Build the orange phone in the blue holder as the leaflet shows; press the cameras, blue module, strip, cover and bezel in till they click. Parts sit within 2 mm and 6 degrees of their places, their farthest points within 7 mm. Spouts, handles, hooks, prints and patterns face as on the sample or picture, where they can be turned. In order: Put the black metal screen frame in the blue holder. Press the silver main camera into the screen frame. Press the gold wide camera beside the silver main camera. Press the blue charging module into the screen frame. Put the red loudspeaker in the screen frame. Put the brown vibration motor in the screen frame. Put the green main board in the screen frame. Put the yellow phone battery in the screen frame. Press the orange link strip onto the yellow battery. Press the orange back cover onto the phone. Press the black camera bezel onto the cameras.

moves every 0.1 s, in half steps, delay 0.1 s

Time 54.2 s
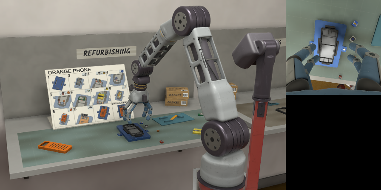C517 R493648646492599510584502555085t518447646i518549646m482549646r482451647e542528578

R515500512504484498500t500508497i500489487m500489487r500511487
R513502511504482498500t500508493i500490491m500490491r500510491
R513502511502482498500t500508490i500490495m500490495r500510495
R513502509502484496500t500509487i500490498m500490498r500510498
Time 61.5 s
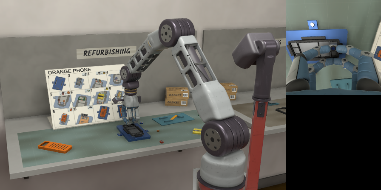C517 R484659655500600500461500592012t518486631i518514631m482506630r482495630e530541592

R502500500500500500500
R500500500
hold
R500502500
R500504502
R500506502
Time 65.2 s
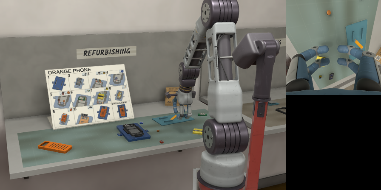C517 R547646650493595530477469592020t518482630i518517631m482517630r482482631e564520566

R611504491499516494500
R611508493497516494500
R609510493497516494500
R607514493499516494500
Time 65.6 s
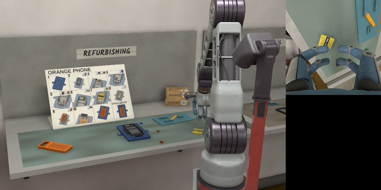C517 R570647649499596529486471595020t518482630i518517631m482517630r482482631e570519564

R605518492501514494500
R591524493500512496500
R575526493500510496500
R551528497502508496500
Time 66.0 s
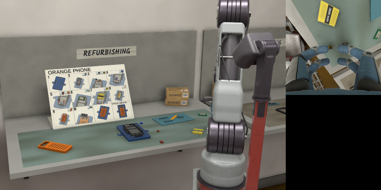C517 R590651647504596528494472596020t518482630i518517631m482517630r482482631e576520567

R530526499
R512518499500502498500
hold
hold
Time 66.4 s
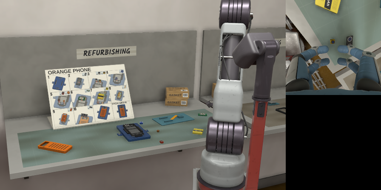C517 R596655647506595529496471596020t518482630i518517631m482517630r482482631e579522571

hold
R499506506490500503500
R499514510478500504500
R499518512469500507500
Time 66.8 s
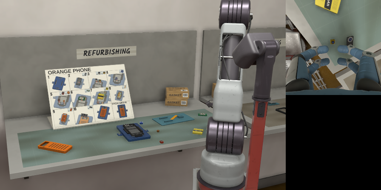C517 R596656647505597525496476597019t518482630i518517631m482517630r482482631e579522572

R499516510467498507500
R501520508471498507500
R501526506477500506500
R500528504488500503500
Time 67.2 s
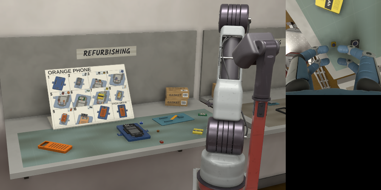C517 R596660648502600506496494600019t518482630i518517631m482517630r482482631e581527583

R500528504t500501500i500498500m500498500r500502500
R500520502500500500500i500499500m500499500r500501500
R500512500t500503499i500496498m500496498r500504498
Rt500502500i500498500m500498500r500502500
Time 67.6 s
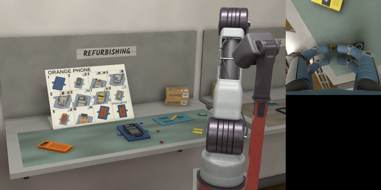C517 R596665649500600500496500600017t518483630i518516631m482516630r482483630e582530589

Rt500501500i500498499m500498499r500502499
Rt500502499i500495498m500496498r500505498
Rt500502501i500498501m500498501r500502501
Rt500504501i500497502m500497502r500503502
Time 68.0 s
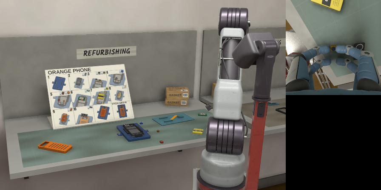C517 R596665649500600500496500600011t518485629i518512629m482513629r482488629e582530589

Rt500504501i500497502m500497502r500503502
Rt500499500i500500501m500495500r500505500
Rm500495500r500505500
Rm500495500r500505500
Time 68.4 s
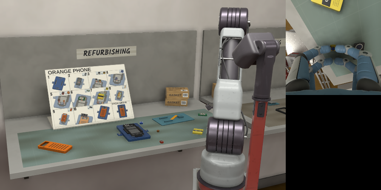C517 R596665649500600500496500600009t518487631i518512631m482509631r482491631e582530589

Rt500502499i500497498m500499499r500501499
Rt500505499i500494497m500497497r500503497
Ri500494497m500496497r500504497
Rt500505498i500493497
Rt500504498r500504498
hold
Rt500505498i500492496m500496498
R500498500t500505497i500491495m500495497r500505497
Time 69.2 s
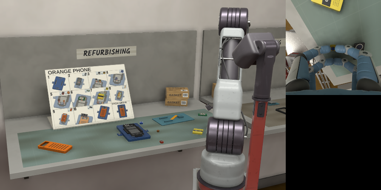C517 R596665649500600500496500600008t518487631i518512631m482506630r482494630e582530589

R500490500
R496476500502500500500t500506496i500490494m500494496r500506496
R486462501506498499500
R466452503512496497500
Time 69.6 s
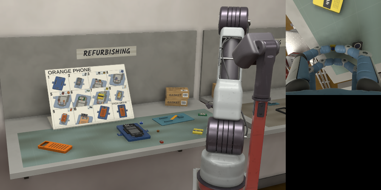C517 R595662649500600501496499600008t518487631i518512631m482506629r482494629e582529587

R439450504520492496500
R413452503528488497500
R397460506530486499500
R387470507526484503500
